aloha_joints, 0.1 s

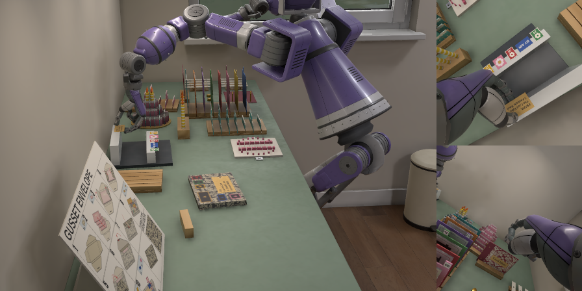R joints 152 56 -111 118 81 -32 30, 541 -80 272, 25 24 -94, 68 64 35, 0, tips 33 78 94, 28 110 121, 5 40 64, -10 38 59. L joints 137 5 115 85 -106 -62 142, 467 552 85, 45 48 -75, 52 54 66, 23, tips 15 -28 124, 24 -66 125, 6 -66 125, -10 -41 66. Torso joints 340. Base. Camera -923 1726 730, 59 -72 -37, -78 -63 -1
[2.398, 0.086, 2.015, 1.487, -1.850, -1.088, 2.486, 0.24, 0.015, -0.028, 0.124, 0.024, -0.066, 0.125, 0.006, -0.066, 0.125, -0.010, -0.041, 0.066, 2.648, 0.976, -1.938, 2.066, 1.405, -0.561, 0.532, 0.00, 0.033, 0.078, 0.094, 0.028, 0.110, 0.121, 0.005, 0.040, 0.064, -0.010, 0.038, 0.059, 0.340, 0.000, 0.000, 0.000]

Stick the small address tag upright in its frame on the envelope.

[2.373, 0.120, 2.005, 1.412, -1.898, -1.158, 2.536, 0.24, 0.015, -0.028, 0.124, 0.024, -0.065, 0.125, 0.006, -0.066, 0.125, -0.010, -0.041, 0.066, 2.648, 0.977, -1.938, 2.067, 1.406, -0.560, 0.531, 0.00, 0.033, 0.078, 0.095, 0.028, 0.109, 0.122, 0.005, 0.040, 0.064, -0.010, 0.038, 0.059, 0.340, 0.000, 0.000, 0.000]
